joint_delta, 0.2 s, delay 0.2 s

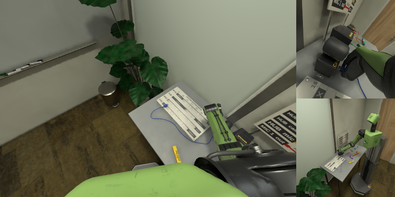R joints 8 27 58 -97 142, 295 -487 38, -1 -10 -100, -89 -46 5, 12, tips 15 33 124, 23 60 125, 6 60 125, -10 43 56. Torso joints 932. Base. Head -9 57. Camera 119 -11 845, 53 -8 -84, -15 -99 0

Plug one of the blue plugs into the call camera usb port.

R510504484508494488t503525490i498488495m499489495r500500500 B500500500 E501500
